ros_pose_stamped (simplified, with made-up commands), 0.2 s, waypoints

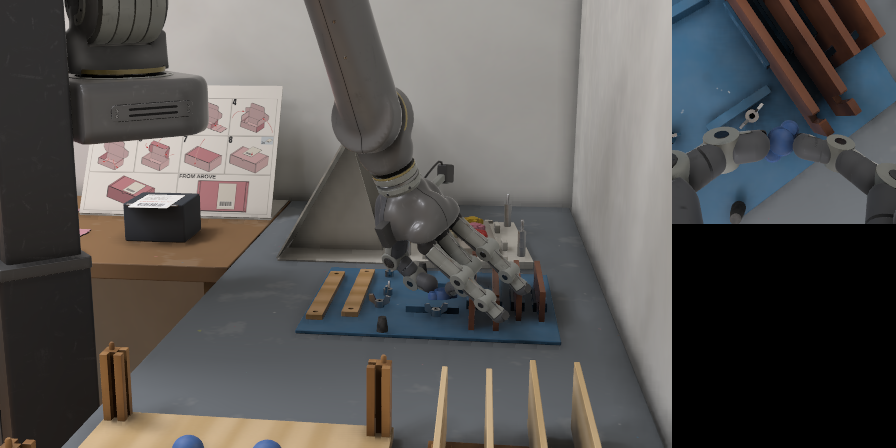R 382 -335 54, 44 -1 -90, 18 -98 10, 18, tips 0 -24 158, 30 110 168, 0 18 159, -30 114 166. Base. Camera -450 -1319 453, 54 81 -23, 83 -55 -1
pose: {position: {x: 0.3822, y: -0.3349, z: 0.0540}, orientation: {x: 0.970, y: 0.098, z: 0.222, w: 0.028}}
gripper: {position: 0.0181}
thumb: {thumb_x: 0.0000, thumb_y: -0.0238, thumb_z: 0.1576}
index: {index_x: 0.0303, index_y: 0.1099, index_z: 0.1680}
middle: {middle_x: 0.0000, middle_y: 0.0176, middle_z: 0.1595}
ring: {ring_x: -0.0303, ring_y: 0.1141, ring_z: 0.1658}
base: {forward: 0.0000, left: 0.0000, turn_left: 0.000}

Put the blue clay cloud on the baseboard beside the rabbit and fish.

pose: {position: {x: 0.4075, y: -0.3057, z: 0.0767}, orientation: {x: 0.964, y: 0.167, z: 0.205, w: 0.015}}
gripper: {position: 0.0031}
thumb: {thumb_x: 0.0000, thumb_y: -0.0220, thumb_z: 0.1570}
index: {index_x: 0.0303, index_y: 0.1098, index_z: 0.1681}
middle: {middle_x: 0.0000, middle_y: 0.0149, middle_z: 0.1585}
ring: {ring_x: -0.0303, ring_y: 0.1140, ring_z: 0.1659}
base: {forward: -0.0001, left: 0.0000, turn_left: 0.000}
